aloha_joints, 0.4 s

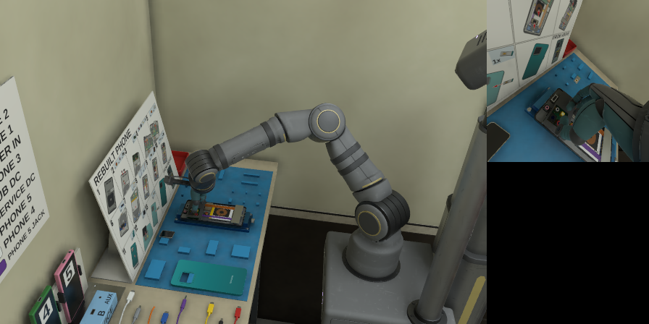R joints 39 43 61 90 113 -81 -52, 535 -44 41, 12 15 -98, 0 -99 -15, 6, tips 14 26 90, 15 52 91, 5 36 62. Torso joints 416. Base. Camera 265 979 928, 12 -81 -57, -99 -16 3
[0.687, 0.743, 1.072, 1.576, 1.976, -1.418, -0.902, 0.07, 0.014, 0.026, 0.090, 0.015, 0.052, 0.091, 0.005, 0.036, 0.062, 0.416, 0.000, 0.000, 0.000]

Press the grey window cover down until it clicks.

[0.686, 0.756, 1.062, 1.593, 1.959, -1.394, -0.896, 0.07, 0.014, 0.026, 0.091, 0.015, 0.053, 0.091, 0.005, 0.036, 0.062, 0.416, 0.000, 0.000, 0.000]
